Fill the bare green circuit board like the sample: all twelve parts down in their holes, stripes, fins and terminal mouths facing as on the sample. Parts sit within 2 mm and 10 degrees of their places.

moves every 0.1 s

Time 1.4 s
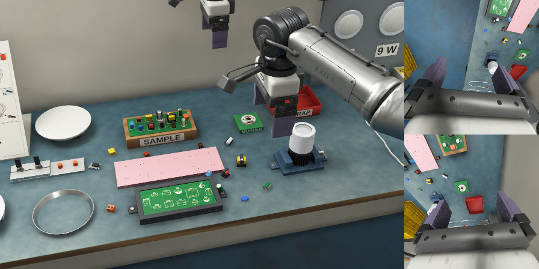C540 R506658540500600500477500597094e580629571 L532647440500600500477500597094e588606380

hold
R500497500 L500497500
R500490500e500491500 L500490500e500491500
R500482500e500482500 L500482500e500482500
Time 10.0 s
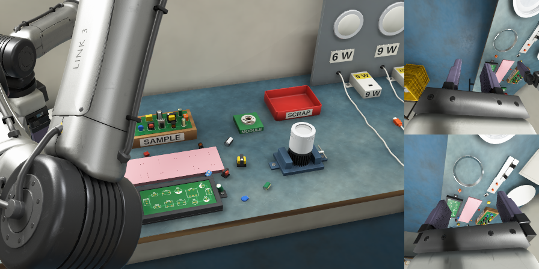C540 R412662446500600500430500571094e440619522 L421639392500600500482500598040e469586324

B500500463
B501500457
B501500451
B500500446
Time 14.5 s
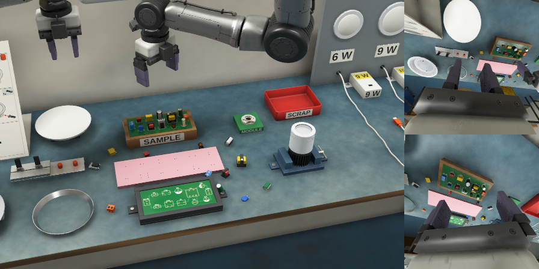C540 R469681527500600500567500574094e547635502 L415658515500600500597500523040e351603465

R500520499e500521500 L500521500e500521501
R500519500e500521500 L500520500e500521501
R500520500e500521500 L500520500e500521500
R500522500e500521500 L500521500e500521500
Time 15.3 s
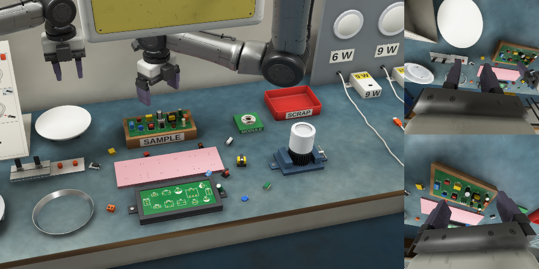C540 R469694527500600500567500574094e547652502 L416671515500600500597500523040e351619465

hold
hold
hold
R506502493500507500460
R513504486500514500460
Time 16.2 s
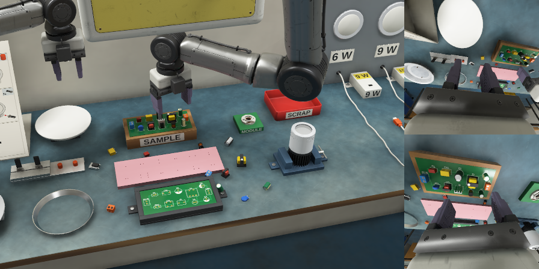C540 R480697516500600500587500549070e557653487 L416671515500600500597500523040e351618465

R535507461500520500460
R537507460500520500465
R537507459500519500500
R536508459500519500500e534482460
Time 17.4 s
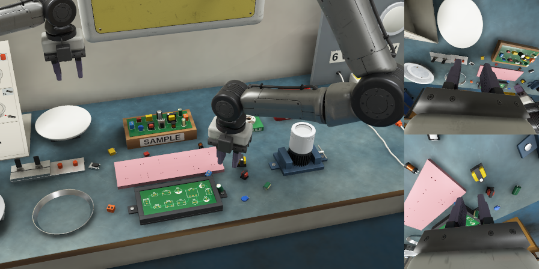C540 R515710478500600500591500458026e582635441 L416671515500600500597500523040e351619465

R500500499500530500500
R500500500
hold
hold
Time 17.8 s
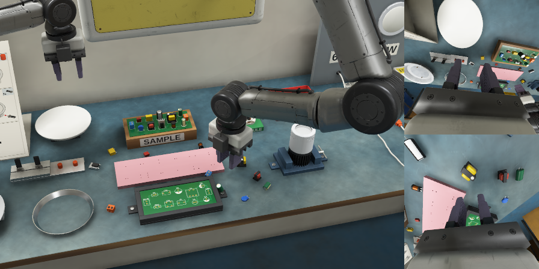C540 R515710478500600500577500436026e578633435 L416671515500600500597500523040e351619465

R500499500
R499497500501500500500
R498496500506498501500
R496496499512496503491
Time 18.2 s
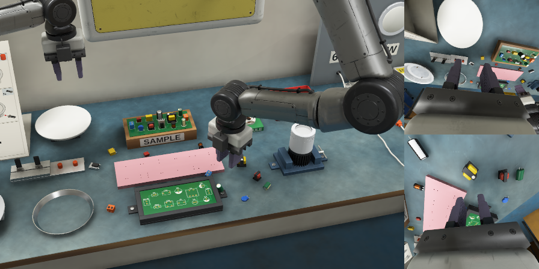C540 R515709478500600502577502436026e579633434 L416671515500600500597500523040e351619465

R494497497516494505500
R491498495518493505500
R489501494519494504500
R488502493519494504500e495491484
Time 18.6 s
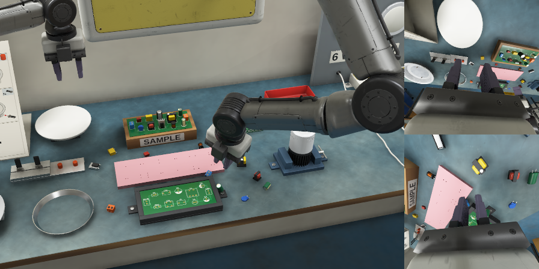C540 R511709476491595529582523447017e579628428 L416671515500600500597500523040e351619465

R489503494518494504500e493493485
R491504497518495503500e489494485
R492505500518495502500e487495487
R494504501516495502500
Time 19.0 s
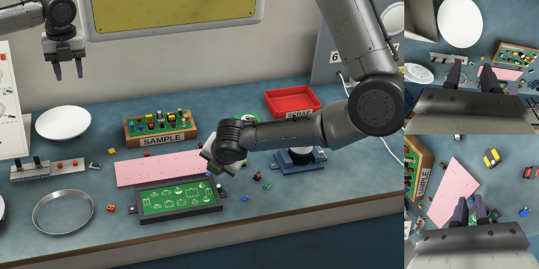C540 R507710474484584552584539463017e575625422 L416671515500600500597500523040e351618465

R497502502510497501500
hold
hold
hold
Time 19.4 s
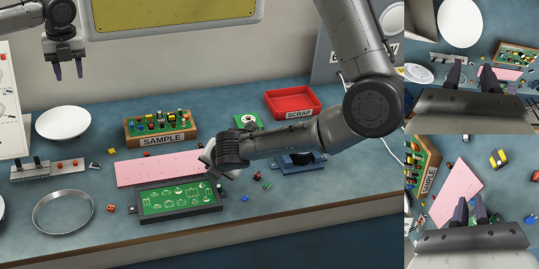C540 R506711475482579559584543468017e574625420 L416671515500600500597500523040e351618465

R498507505
R496513510500500501500
R496513511
R498509507
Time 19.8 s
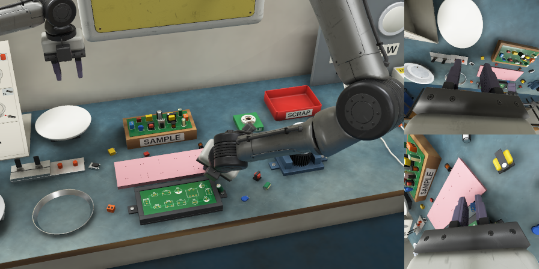C540 R505715478481579559584544468017e572628423 L416671515500600500597500523040e351618465

R499506504
R499504502
R500502501
R500501500
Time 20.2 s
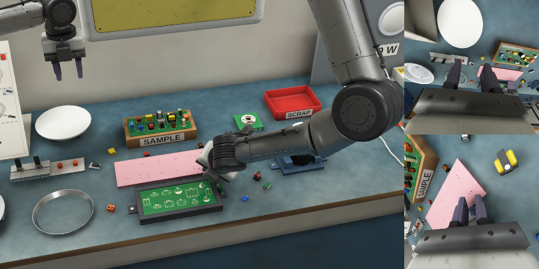C540 R505717479481579559584544468017e571629424 L416671515500600500597500523040e351618465

R500500500499500500483
hold
hold
hold
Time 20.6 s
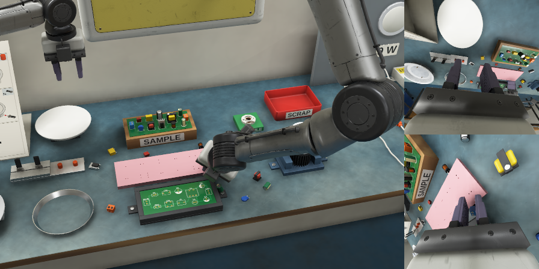C540 R505717479481579558584544468017e571629424 L416671515500600500597500523040e351618465

hold
hold
R500499500 L500501498500499500490
R500490500 L502509491500493500500
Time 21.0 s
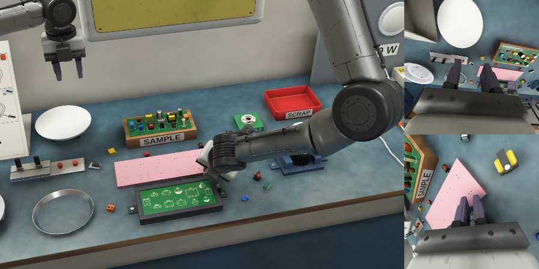C540 R504717479481579558584544468011e571629424 L416671515500600500597500523040e351619465

R499479499501500499500 L503519481500486500500
R491474491501496496500 L506529470500482500500
R480474483501491493500e498494491 L506535463500481500500
R468479475502487491500e488497490 L507538460500480500500
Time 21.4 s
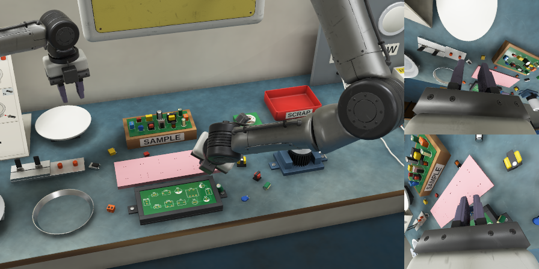C540 R500707475482580557588539474011e572626420 L418683503500600500589500546030e353623455

R461486469502485489500e477499488 L507538460500480500500
R456492465502484488500e470501487 L507539460500481500500
R455496465502484489500e467502489 L506537461500481500500
R456501465502484489500e466503492 L506531468500481500500
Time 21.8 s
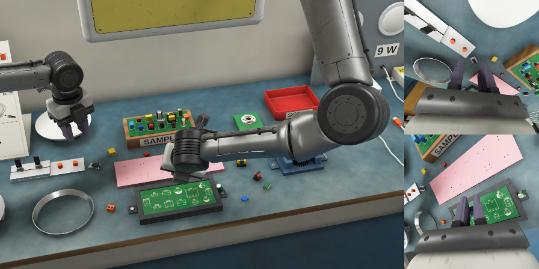C540 R485703463482581556596526494011e560626415 L420697488500600500574500567030e358627441

R458506466502484489500 L505523476500480500500
R464514472502486490500 L502513488501468500500
R473519478501485490500 L500504496500458499500e511504479
R486515487500475483500 L500500499500470499500e507502488
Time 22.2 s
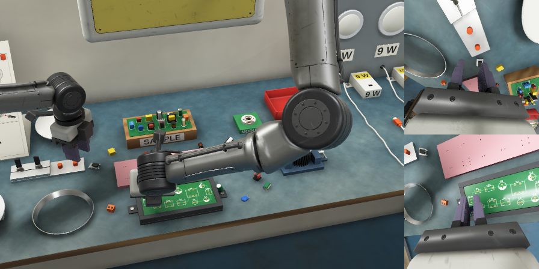C540 R467708449483582555598508519011e546629415 L422706479500600500533500594030e363629432

R496507495499464476500 L500499501500489500500
R501502499498457473500 L501500501500498500500
R502501499498454472500e504507508
R501501499498452474500
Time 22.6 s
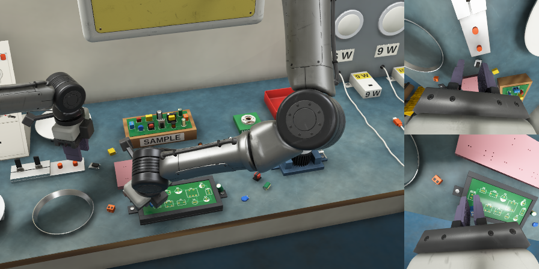C540 R467710447486589543567476571011e545631417 L422706480501600500523500597030e364629431

R500501499498450475500
R501501499497449477500
R500500498496450479500
R501501498496449481500e505517524
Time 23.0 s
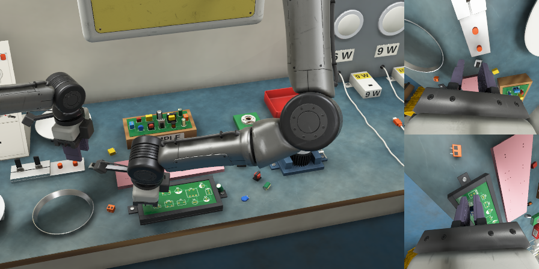C540 R467710447489594532502468595011e547636423 L422706480501600500523500597030e364629431

R501501498495448483500
R501501499494447485500
R500500498494447486500
R500500498494447488500
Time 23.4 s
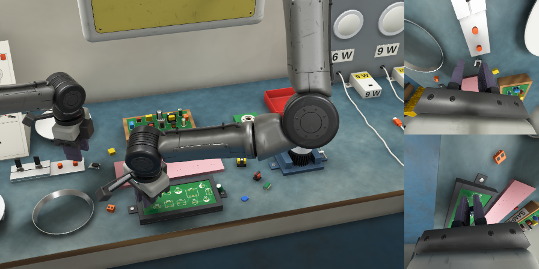C540 R467710446495598516422486561011e549643436 L422706480501600500523500597030e364629431

R500501498493447490500
R501501499491446493500
R501501499491449495500
R501504499494466497500
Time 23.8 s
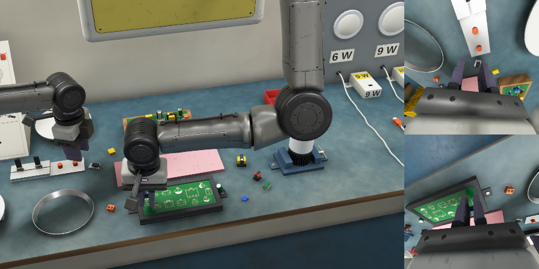C540 R467710445499600502401499489011e548650451 L422706480501600500523500597030e364629431

R500509499
R500509499499498500500
R500507500500500500500
hold
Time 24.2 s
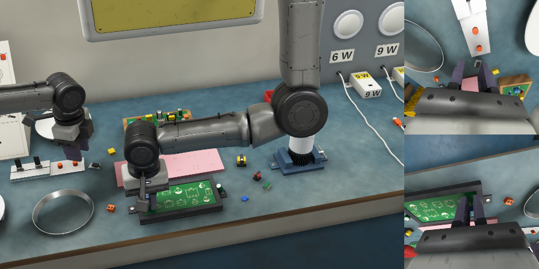C540 R467714445500600500403500477011e547651454 L422706480501600500523500597030e364629431

hold
hold
R499500500
R499501500
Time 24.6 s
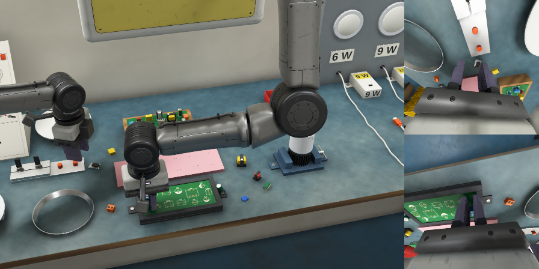C540 R467714445500600500403500477011e547651454 L422706480501600500523500597030e364629431

R499503500
R500504501
R500504501
R500505501
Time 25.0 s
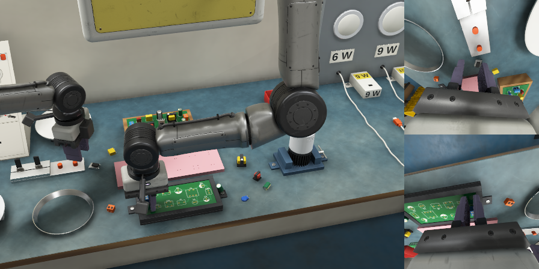C540 R467715445500600500403500477011e547651454 L422706480501600500523500597030e364629431

R500505501500500499500
hold
hold
R500502501
R500499501
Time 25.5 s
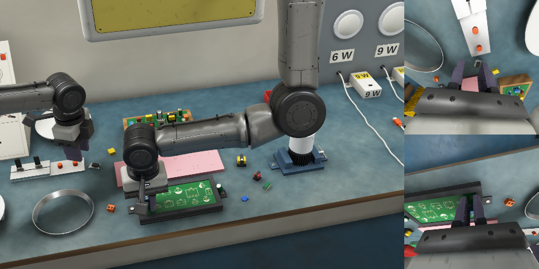C540 R467715445500600501403501477011e546651454 L422706480501600500523500597030e364629431

R500498501
hold
R500501500
R500503500
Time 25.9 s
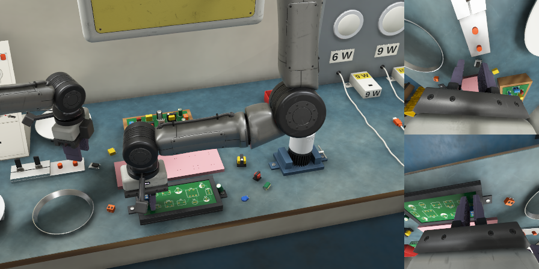C540 R467714445501600500403501477011e546651454 L422706480501600500523500597030e364629431

R500504500
R500504500
hold
hold
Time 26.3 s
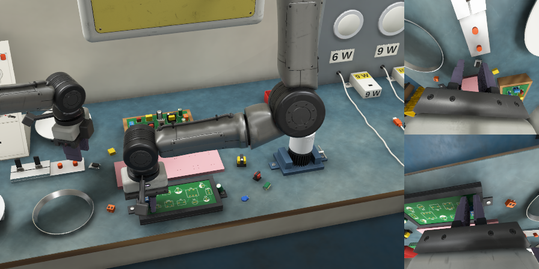C540 R467716445501600500403501477011e546651454 L422706480501600500523500597030e364629431

hold
R500500500500500500510
R500500500500500500506
hold
hold
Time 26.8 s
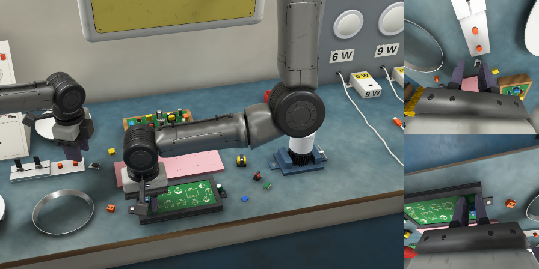C540 R467716445501600500403501477017e546651454 L422706480501600500523500597030e364629431

R500494500 L504501501
R500483500 L511505503
R501481499498512500500 L519509505
R501490499494533501500 L525511506
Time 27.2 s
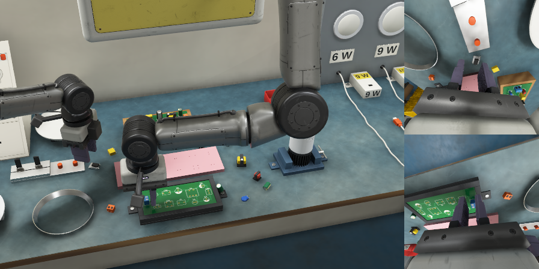C540 R467710445500600498400500490017e547650452 L428708481501600500523500597030e368633431

R500491499491539502506 L524512505
R499482500491527503500 L518514503
R500471505491516503500 L509512502
R501464511489514503500
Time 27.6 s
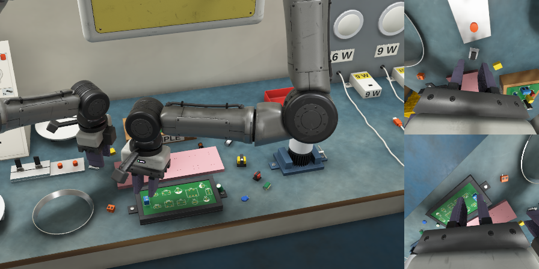C540 R467701446493599485404498529023e551647444 L434714483501600500523500597030e375639433

R501464514488513503500
R501469514489512503500
R501479511492509502500 L500500500
R501491505
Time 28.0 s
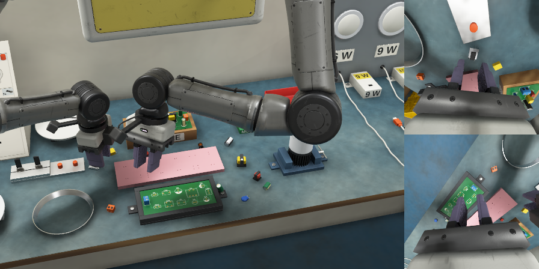C540 R468690451486595473410499543023e553646442 L434713483501600500523500597030e375639433

hold
hold
hold
hold
L500508500
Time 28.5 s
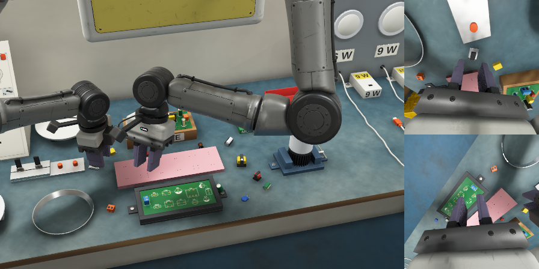C540 R468689451486595473410500544023e553646442 L434714483501600500523500597030e375639433

L500516500
L501516500e504504505
L500512500
L499507501
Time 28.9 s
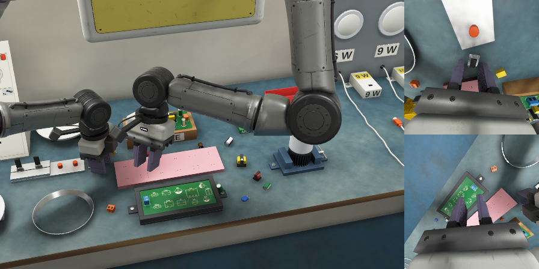C540 R468689451486595473410500544023e553646442 L434720483501600500523500597030e377640434

L500505500
hold
hold
L500500500500500500470
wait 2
